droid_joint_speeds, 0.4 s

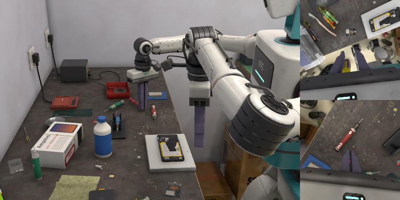R joints 77 56 -77 84 -98 91 -101, 512 -369 23, 0 -1 -100, 79 61 0, 5. L joints 104 47 -80 123 113 -103 -108, 330 174 189, -5 1 -100, -13 -99 0, 40. Torso joints 274. Base. Camera 432 973 646, 3 -91 -41, -100 -4 1

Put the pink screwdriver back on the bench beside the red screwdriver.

[-0.03, 0.00, -0.01, -0.01, -0.01, -0.04, 0.00, 1.00, 0.00, 0.00, 0.00, 0.00, 0.00, 0.00, 0.00, 0.69, 0.000, 0.000, 0.000, 0.000]
